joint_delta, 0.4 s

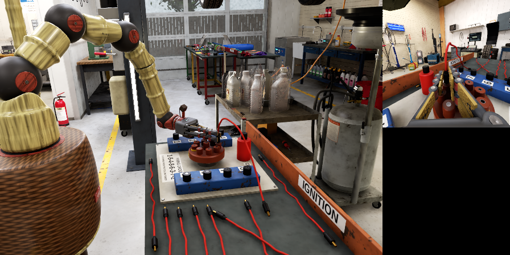R joints -49 50 41 67 -87 88 -21, 612 257 125, 73 -68 -5, -68 -74 0, 14. Torso joints 337. Base. Camera 479 -814 548, 3 94 -34, 100 -5 -4

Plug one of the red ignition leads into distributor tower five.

R503507501498507472499486 T499 B500500500
